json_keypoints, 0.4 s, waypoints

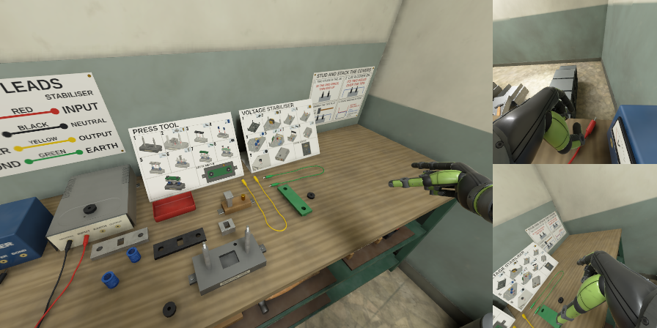R 493 -329 315, 66 56 -50, 65 -76 0, 72, tips 15 -12 123, 15 106 124, 6 43 74, -10 40 66, -21 39 60. L 212 814 54, 30 38 -88, 79 -62 0, 13, tips 18 -28 106, 17 -67 108, 6 -43 74, -10 -40 66, -22 -39 59. Base. Camera 108 10 602, 80 7 -59, 9 -100 0
{"right": {"points": [413.8, -396.1, 375.0, 463.2, -293.8, 315.1, 522.5, -363.7, 314.7], "thumb": [15.1, -12.3, 123.0], "index": [15.3, 105.6, 123.8], "middle": [6.3, 43.2, 74.3], "ring": [-9.6, 40.2, 66.0], "little": [-20.9, 38.9, 59.8]}, "left": {"points": [176.3, 768.7, 159.0, 225.2, 804.1, 54.0, 199.6, 824.2, 53.9], "thumb": [17.6, -27.7, 106.4], "index": [17.3, -67.1, 107.5], "middle": [6.0, -43.3, 74.0], "ring": [-10.3, -39.9, 66.0], "little": [-21.6, -39.5, 59.4]}, "base": [0.0, 0.0, 0.000]}

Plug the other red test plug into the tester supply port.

{"right": {"points": [413.7, -396.4, 374.9, 463.2, -294.2, 315.1, 522.2, -363.7, 314.6], "thumb": [14.9, -12.0, 123.1], "index": [15.4, 105.7, 124.1], "middle": [6.3, 43.2, 74.6], "ring": [-9.7, 40.2, 66.0], "little": [-21.0, 38.6, 60.3]}, "left": {"points": [178.5, 770.7, 154.8, 226.9, 805.9, 49.5, 201.1, 826.1, 49.5], "thumb": [17.6, -27.6, 106.4], "index": [17.3, -67.0, 107.8], "middle": [6.2, -43.6, 74.0], "ring": [-10.3, -40.0, 65.2], "little": [-21.1, -39.5, 59.2]}}
